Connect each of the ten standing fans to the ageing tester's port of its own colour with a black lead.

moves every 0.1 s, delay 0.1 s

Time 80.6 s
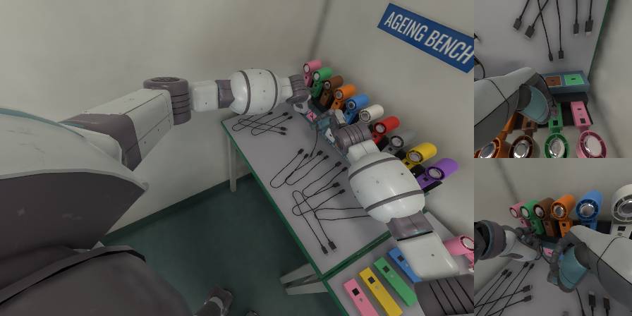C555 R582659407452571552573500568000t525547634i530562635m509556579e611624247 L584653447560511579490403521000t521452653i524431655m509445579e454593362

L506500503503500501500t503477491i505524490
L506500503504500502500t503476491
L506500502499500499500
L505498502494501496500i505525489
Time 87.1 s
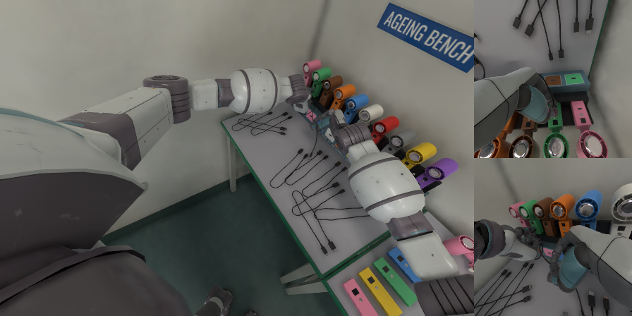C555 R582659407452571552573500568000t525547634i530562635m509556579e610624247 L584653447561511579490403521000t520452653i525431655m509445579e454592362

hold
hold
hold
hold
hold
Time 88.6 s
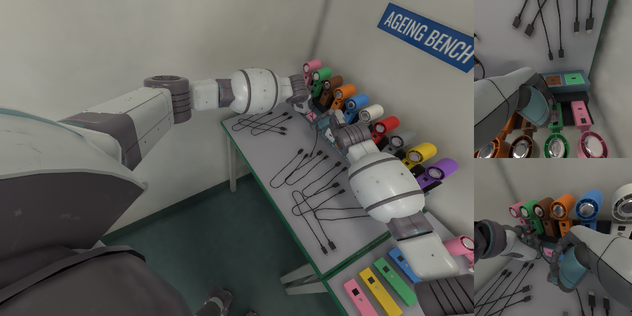C555 R582659407452571552573500568000t525547634i530562635m509556579e610624247 L585653447560511579490403521010t521464653i523420655m509446591e454592362

Li500499500m499499502
L500500499
L495496491m500500501
L489490481
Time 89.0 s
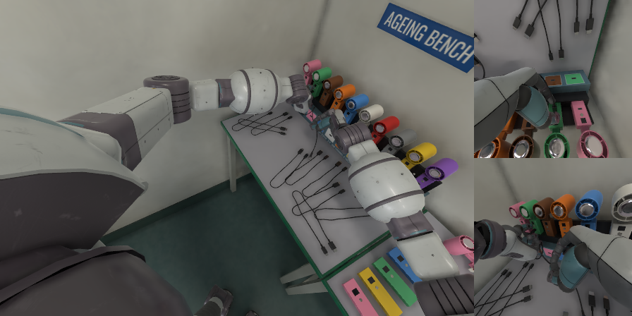C556 R582659407451571552573500568000t525547634i530562635m509556579e610624246 L584653446561511579490403521012t521464653i523419655m508445593e453592362

L480480474
L473472473499498499500
L469469475494492495500
L470473477488485491500
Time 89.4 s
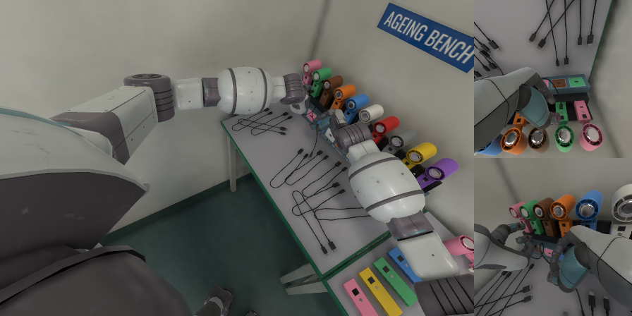C555 R582659407451570552573500568000t525547634i530562635m509556579e611624247 L574643435557512581487404524012t521465653i523419655m509446593e439590362

L478483482483478487500
R500499500 L486492487480474484500
R499494499502500501500 L492501489479473483500
R496488497503500503500 L493503491479473484500
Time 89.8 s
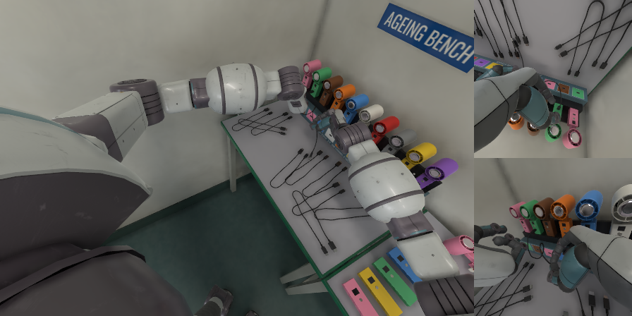C555 R582658406451570552573500568000t525547634i530562635m509556579e610624246 L566639429532526591458418538012t521465653i523419655m509446593e434595359

R493480494505500505500e503502490 L493503492479473484500
R491473493507500506500e503503488 L492503492479473484500
R490469492508500507500e501505487 L492503492479473484500
R487469492508500508500e499508487 L492505493478473484500
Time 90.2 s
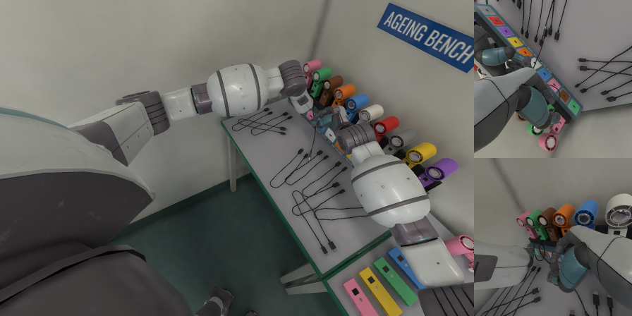C555 R579648404446561558573500568000t525547634i530562635m509556579e611626242 L562642426506549587427443537012t521465653i523419655m509446593e436602356

R487467492509500508500 L492504494479473483500
R488468492509500508500 L491503495479473483500
R490472493508500507500 L491503494479473484500
R492476495506499506500 L491503495479473484500
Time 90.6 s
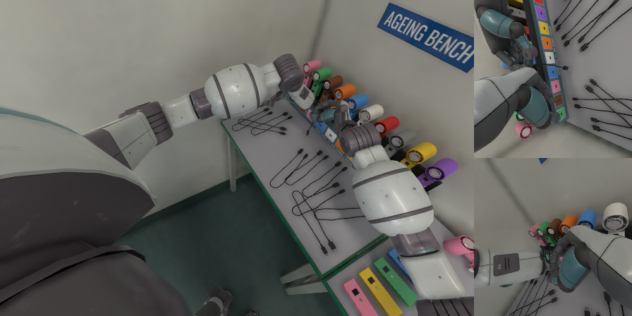C555 R574634401441548565573500568000t525547634i530562635m509556579e610630237 L557644422490574567406471517012t521465653i523419655m509446593e437608351

R494484496504499504500 L490505495479473484500
R497490497503500503500 L489506496479473484500
R497495499 L489505496479473484500
L488505496479473484500
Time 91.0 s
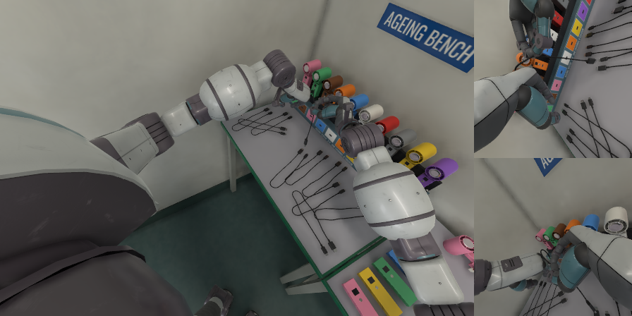C555 R572629400438543566573500568000t525547634i530562635m509556579e608631235 L553647419489592537401494485012t521465653i523419655m509446593e436615346

R500500500 L488505495479473484500
L488506495479473484500
L488507495479473484500
L490508494479473484500
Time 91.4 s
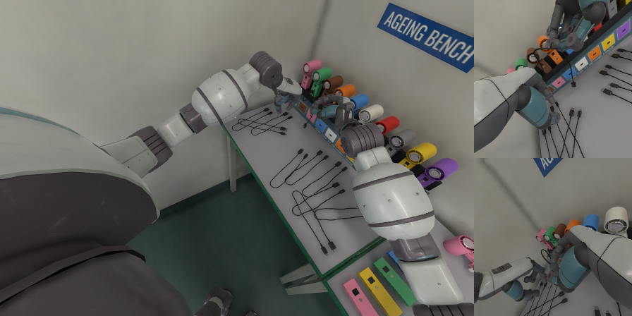C555 R572629400438542566573500568000t525547634i530562635m509556579e608631235 L549650416503600506415506448012t521465653i523419655m509446593e434623338

L496511492480474485500
L504515490481476486500
L517517489485481489500
L526517489490487492500
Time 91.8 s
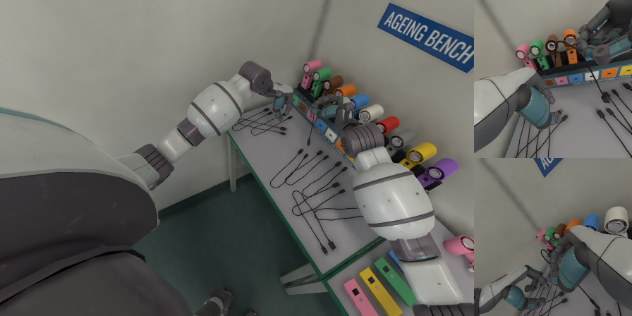C555 R572629400438542566573500568000t525547634i530562635m509556579e609631235 L551655411525595484438503422012t521465653i523419655m509446593e437632328

L526512492496493496500
L519508494499497499500
L509503497
Rt501511495 L502502499
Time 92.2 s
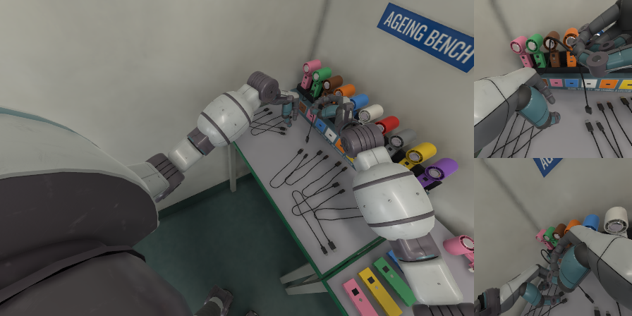C555 R572629400438542566573500568000t525547634i530562635m509556579e608631235 L559658408529594481443502418012t521465653i523419655m509446593e443635326

hold
hold
Ri501490493
hold
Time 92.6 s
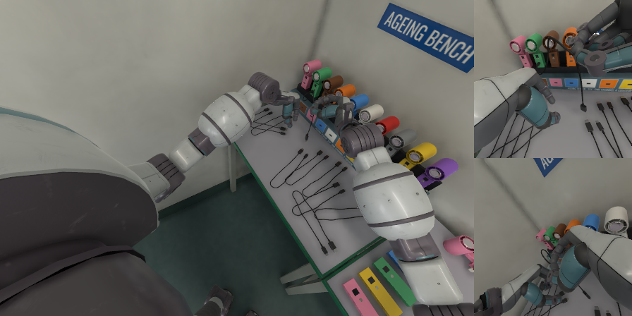C555 R572629400438542566573500568000t524547634i529563636m509556579e608631235 L559659408529594482443502418012t521465653i523419655m509446593e443635326

hold
hold
hold
hold
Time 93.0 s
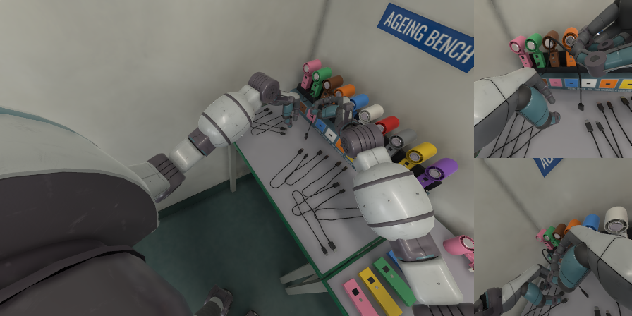C555 R572629400438542566573500568000t524547634i528563636m509556579e609631235 L559659408529594482443502418012t521465653i523419655m509446593e443635326

hold
hold
hold
hold
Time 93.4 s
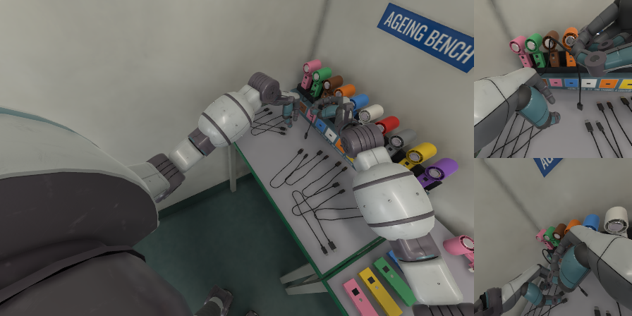C555 R572629400438542566573500568000t524547634i528563636m509556579e608631235 L559659408529594482443502418012t521465653i523419655m509446593e443635326

hold
hold
hold
R498500505500496500500
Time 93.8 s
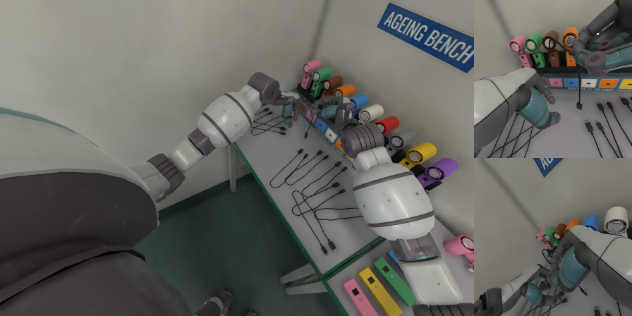C555 R572629400438542566573500568000t524547634i528563636m509556579e608631235 L559659408529594482443502418012t521465653i523419655m509446593e443635326

R495500510500491500500e523476513
R494499516500486500500
R493500519500483500500
R494500519500483500500
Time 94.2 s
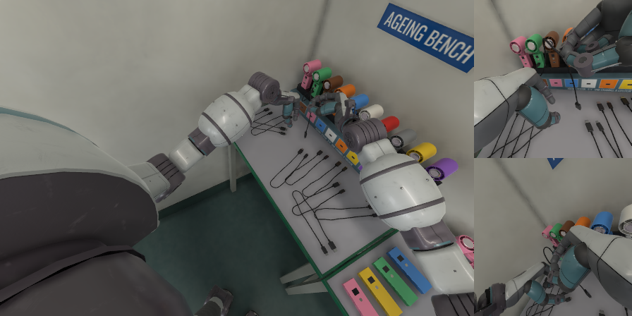C555 R568629405428542555561500580000t524547634i528563636m509556579e620618243 L559659409529594482443502418012t521465653i523419655m509446593e443635326

R495499516500484500500 L501500501500501500500
R497499512500488500500 L502499504499505499500
R500499508499493500500 L505499508498510499500
R500501504499496500500e509476512 L509500513498515499500
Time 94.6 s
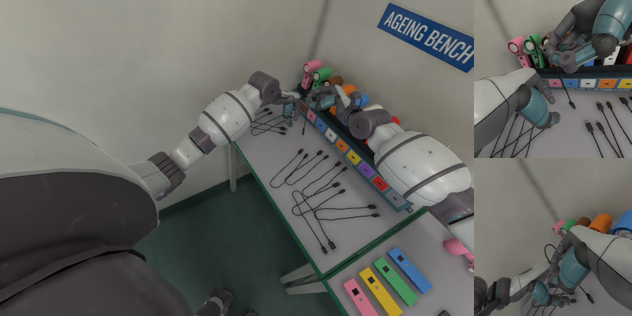C555 R566629410420542542547500588000t524547634i528563636m509556579e630598254 L560659410529593479438501422012t521465653i523419655m509446593e444633329

Re505487505 L512501514497519498500
L517503511497521497500
L519508503497520497500
L518514493498512499500
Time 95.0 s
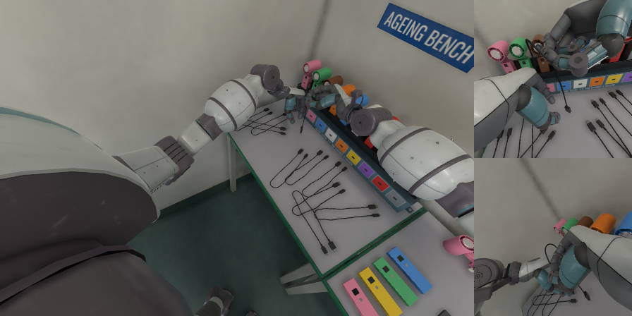C556 R566629410419542541545500589000t524547634i528563636m509556579e631595255 L566661413524592468419501442012t521465653i523419655m509446593e453626337

L512516486
L507514486
L503510490501500500500
R500499500 L498505494
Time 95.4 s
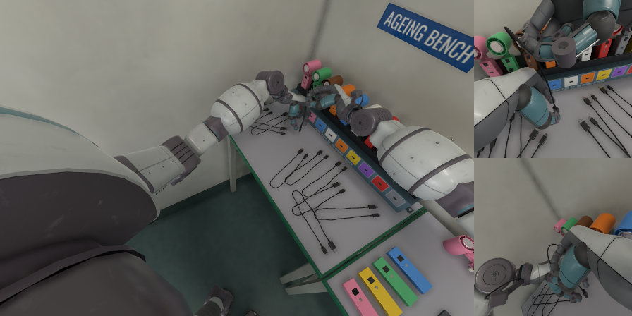C555 R566629410419542541545500589000t524547634i528563636m509556579e631595256 L570666409523591467416500445012t521465653i523419655m509446593e455628336

L494503496
L493502497
L494499498
L495500498
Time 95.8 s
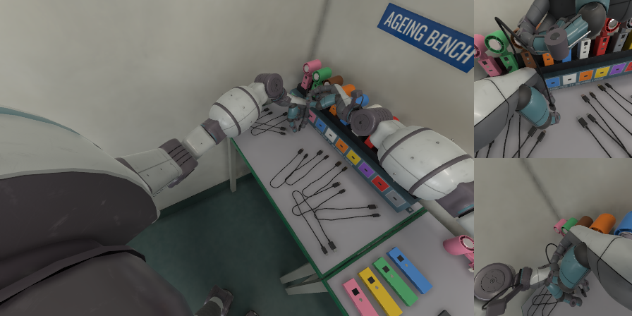C555 R566629410419542541545500589000t524547634i528563636m509556579e631595255 L567667407522592467416501445012t521465653i523419655m509446593e452629334

hold
hold
hold
hold
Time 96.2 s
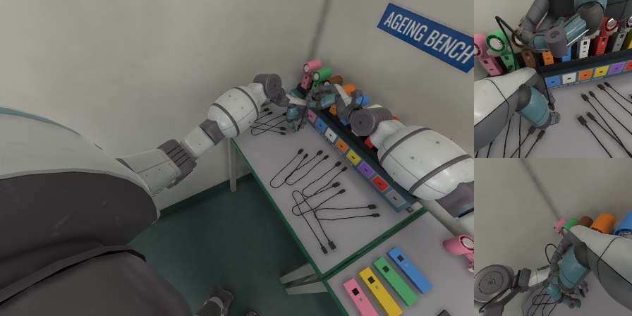C555 R566629410419542541545500589000t524547634i528563636m509556579e631595255 L567667407522592467416501445012t521465653i523419655m509446593e452629334

hold
L502500503500508500500t500498500i500502500
L504500505499516501500t500496500i500504500
L506499507499520501500
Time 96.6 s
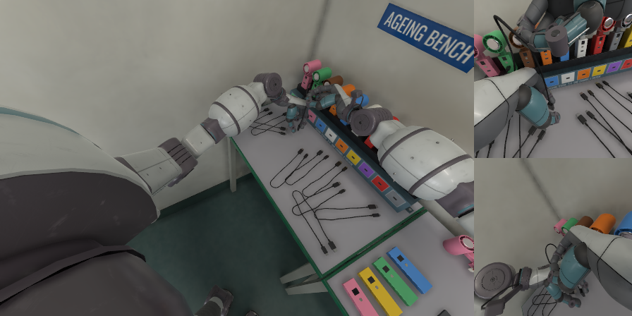C555 R566629410419542541545500589000t524547634i528563636m509556579e631595256 L567667408519592464411500454009t521463653i523421655m509446593e455626338

L506501506499521502500t500496500i500504500
L506501506500521502500t500497500i500504500
L506499505500519501500t500497500i500504500
L503499503500512501500t500497500i501504500
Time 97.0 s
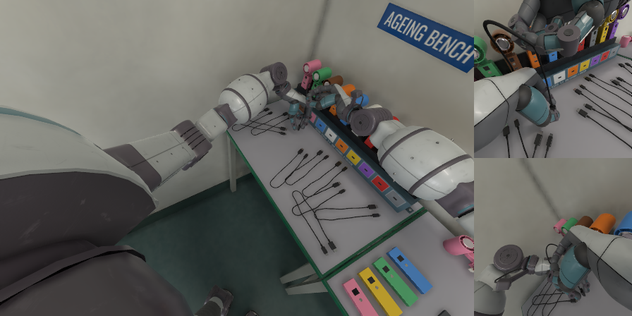C556 R566629410419542541545500589000t524547634i528563636m509556579e631595255 L569667410506592460402498481002t521458653i524426655m509446593e467616345

L501500501t500497500i501504500
Lt500497500i501504500
Lt500496500i500504500
Lt500497499i500503499
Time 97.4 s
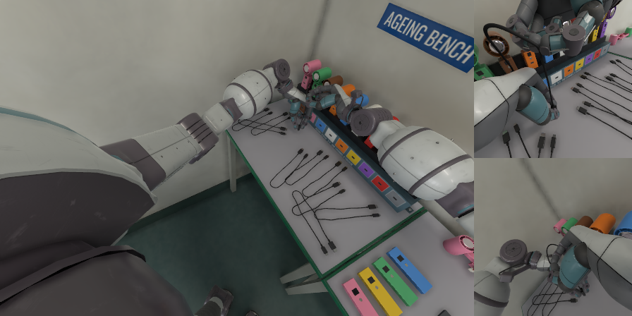C555 R566629410419542541545500589000t524547634i528563636m509556579e631595255 L569667410504592460401498486000t522456653i525430655m509446593e469614347

Lt500490497i501510497m500500497
Lt501484495i503516494m500501496
Lt502483495i503517494m500501496
R499500500501502499500t501507496i501493495m500500501 Lm500500496
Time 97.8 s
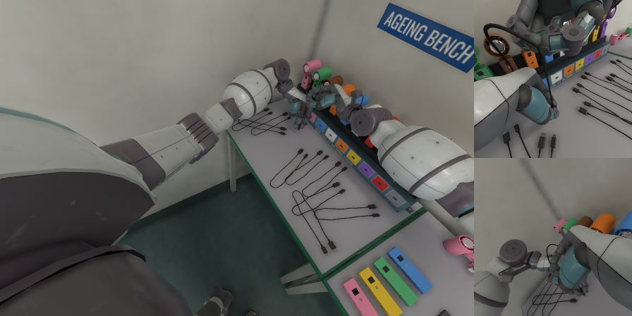C555 R566629410419542541545500589000t524547634i528563636m509556579e631595255 L569667410504592460401498485000t521454653i525431655m509446589e469614347

R499501501502506499500t500495500i499508500m500499506 Lm500500496
R499502501504509498500t500480503i497525503m500499510 Lm500500496
R500502502505511498500t500476504i496530503m500499511 Lm500500496
R501502502505512498500t500481503m500500508
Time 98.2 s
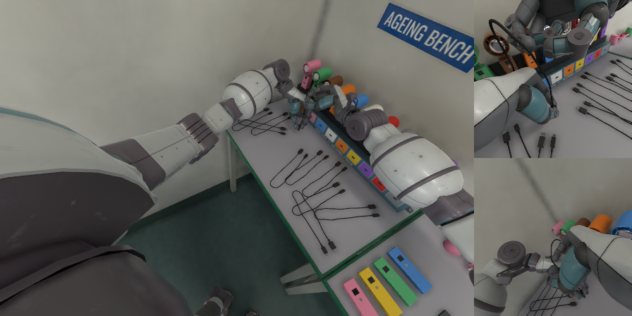C555 R566630411425542551554495584019t524531636i525585638m509554589e623609251 L569667410504592460401498485000t521454653i525431655m509446584e469615347

R501503502505512498500t500491500 Li503517494m500500496
R501503503506513497500
R500502503506513497500
R500503503506513498500 Lm500498498
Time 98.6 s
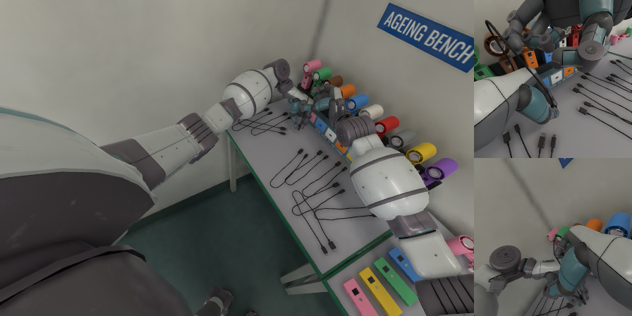C555 R567630413435541564565488575032t524522637i524594638m509554592e611624247 L569667410504592460401498485000t522454653i525431655m509446580e469614347

R500503503505513498500
R500503501505512498500
R504499495504508498500
R509495486502504499500
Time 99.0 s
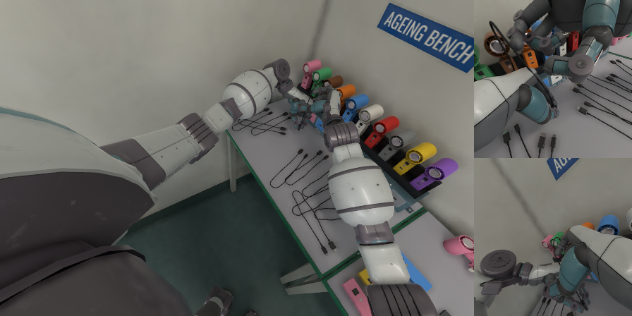C556 R569631413447538576576481562032t524522637i524594638m509554593e588640243 L569667410504592460401498485000t522454653i526431655m509444579e469614347

R517490476e514503478
R520491468499500500500e522501472 L501500499501501500500
R522501468494497497500e537491473 L498497499504505501500
R520512475488494493500 L495493499509510502500
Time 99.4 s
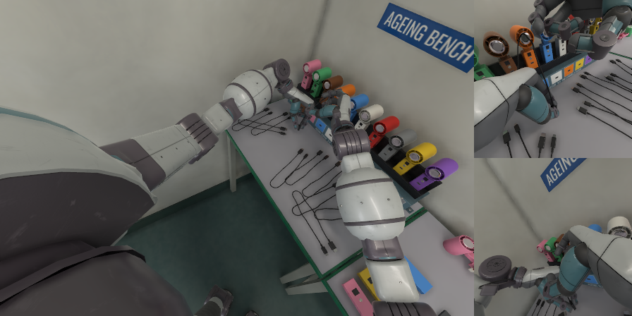C555 R576629402448541575576482562032t524522637i524594638m509554593e595640233 L569667410502592462401498488000t522454653i526431655m509444579e468614347

R516525488482491489500 L492488500514516503500
R510536500478489486500 L490488499518521504500
R506541509476489486500 L488485499521524504500
R504539511476489486500 L486483499523527505500
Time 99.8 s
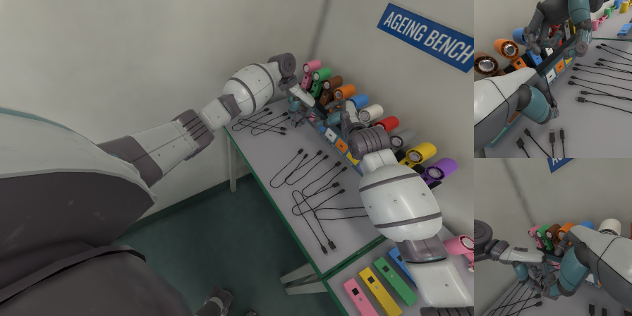C555 R581643399450567554565488575032t524522636i524594638m509554593e614626238 L564662411491599487401492514000t522454653i526431655m509444579e464612349

R503533510479490488500 L485483498524528505500
R502526508484492489500e510472531 L484483498525528505500
R501519506488495492500 L484485498525528505500
R501512504492496495500 L484486499524528505500
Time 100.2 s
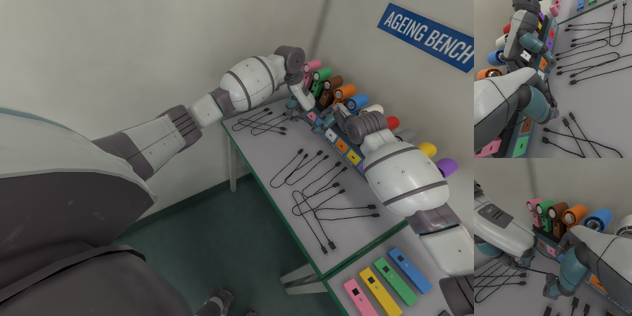C555 R582655402456585531554498584032t524522637i524594638m509554593e619614250 L558655412486595527415475545000t522454653i526431655m509444579e454610352

R500505502496498498500 L484486500524528505500
L484487500524528505500
L484488500524528505500
L483488502524527505500
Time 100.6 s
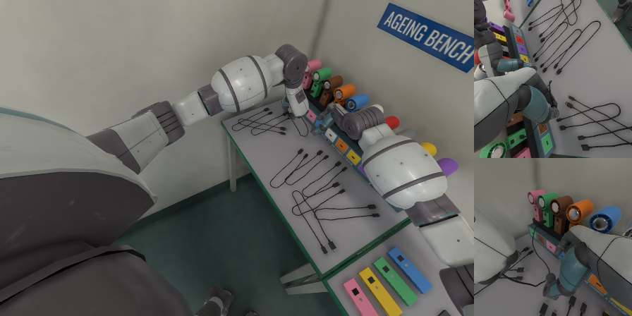C555 R582657402457586527553500585032t524522637i524594638m509554593e619613252 L552649413498579561439450562000t522454653i526431655m509444579e441607353

L483490503524527505500
L483492504524528505500
L483493505524528505500
L484493507525528505500
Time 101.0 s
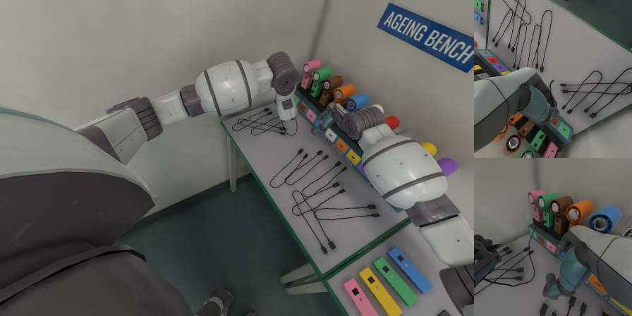C555 R582657402457586527553500585032t524522636i524594638m509554593e619613252 L546644416522554581468425559000t522454653i526431655m509444579e426602353

L485495510525528505500
L487499512525528505500
L492507519523526504500
L500516526521524504500
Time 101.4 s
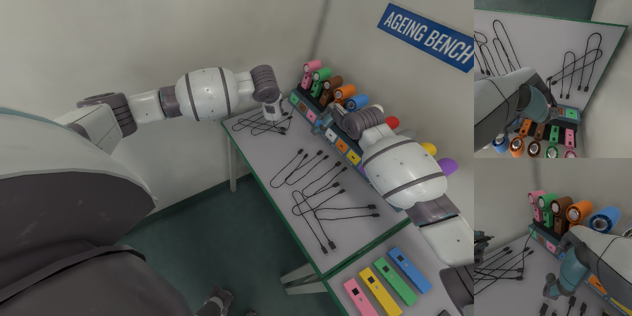C555 R582657402457586527553500585032t524522636i524594638m509554593e619613252 L543642420548531582491409540000t522454653i526431655m509444579e414598352

L511528532514515502500
L521538535506506501500
L526543537
L525542539
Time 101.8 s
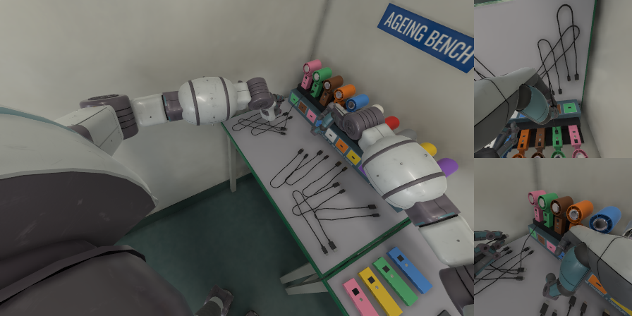C555 R582657402457586527553500585032t524522637i524594638m509554593e619613252 L550656434562519576500403525000t522454653i526431655m509444579e419601352

L522539540
L519535541
R500500500 L519528536
L520521529
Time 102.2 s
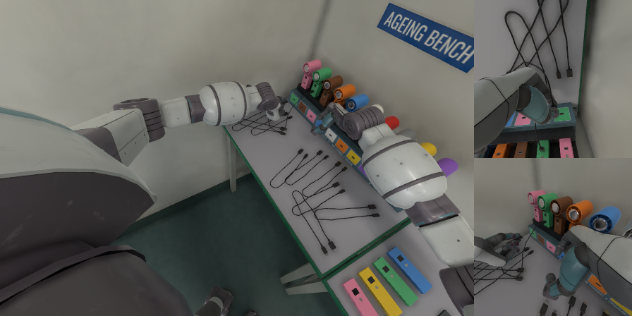C555 R582657402457586527553500585032t524522637i524594638m509554593e619613252 L558670450562519576500403525000t522454653i526431655m509444579e437604354

L519513518
L514507511
L508503505
hold
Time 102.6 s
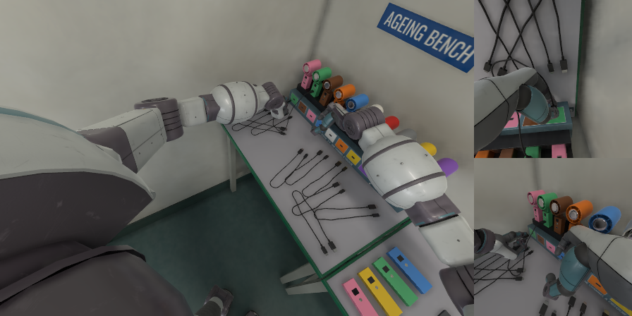C555 R582657402457586527553500585032t524522637i524594638m509554593e619613252 L563674456562520576500403525000t522454653i526431655m509444579e447604355

hold
L500500500500500500500
hold
hold
L502500500499500499500
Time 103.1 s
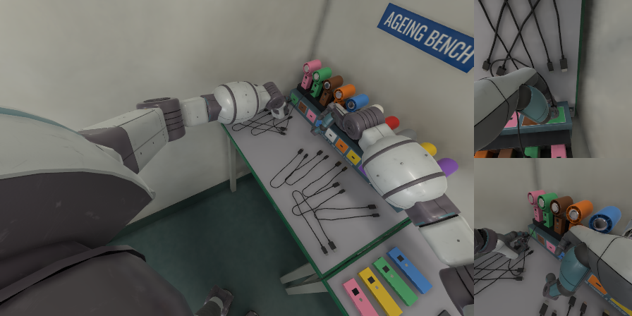C555 R582657402457586527553500585032t524522637i524594638m509554593e619613252 L564674456561520576500403525000t522454653i526431655m509444579e447604355

L503500501
L504500501498500499500
L504500501498500499500
L503500501
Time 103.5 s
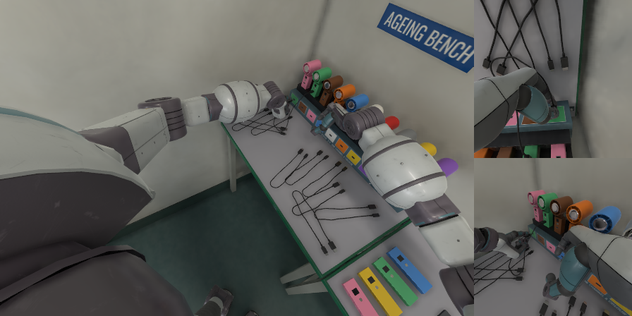C555 R582657402457586527553500585032t524522636i524594638m509554593e619613252 L565674456562520576498404527000t522454653i526431655m509444579e449604356

L503501501499499499500
L503501501
L503500502
L502499502
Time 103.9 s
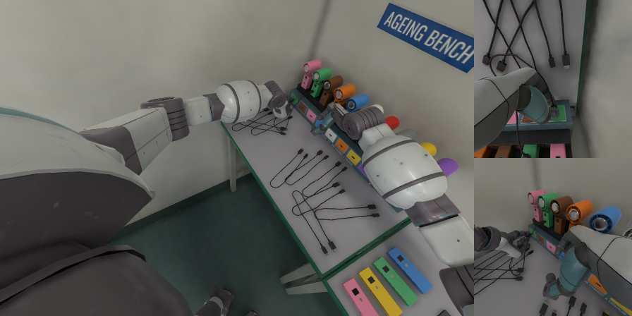C555 R582657402457586527553500585032t524522637i524594638m509554593e619613252 L566674457561520576497404528000t522454653i526431655m509444579e451604356

L502500502
L503500502
L504500502
hold
